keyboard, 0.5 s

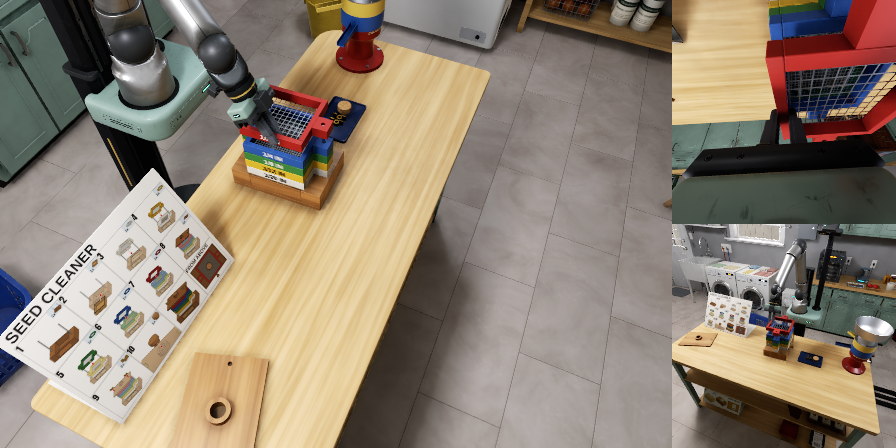R -129 832 827, 46 87 -18, 37 0 93, 12. Base. Camera 1052, 1 82 57, 100 -1 0

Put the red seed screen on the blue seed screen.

> f29 s1 x12
